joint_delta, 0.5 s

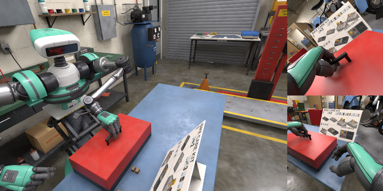R joints 43 101 -52 101 161 -45 -41, 451 -370 140, -3 63 -78, 95 26 18, 20, tips 15 29 124, 23 65 125, 7 64 125, -10 40 66, -21 39 60. L joints 108 10 -110 106 34 -83 112, 525 -83 118, 39 -4 -92, -92 -4 -39, 0, tips 15 -53 119, 22 -53 125, 5 -40 118, -10 -43 56, -22 -42 51. Torso joints 229. Base. Camera 983 -445 663, -51 70 -49, 82 56 -5

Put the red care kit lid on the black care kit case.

R501503497503503502497501t500499500i500500500m500500500r500500500l500500500 L501504503506501497499501t504481489i497517492m500502499r500500500l501500500 B500500500
